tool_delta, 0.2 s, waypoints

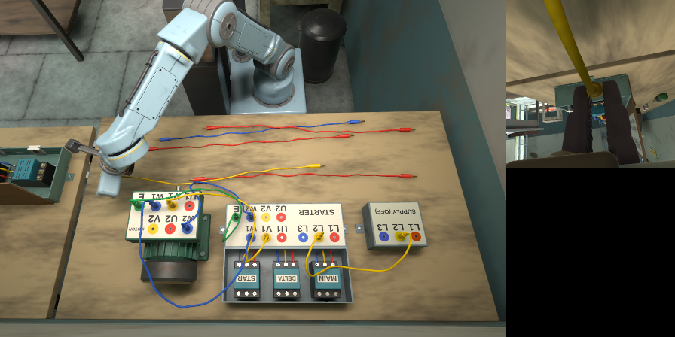R -397 704 295, -56 83 0, 0 0 -100, 10. Base. Camera 779, -4 92 40, 100 4 0

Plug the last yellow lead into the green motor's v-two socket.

R496489473508511512490 B500500500
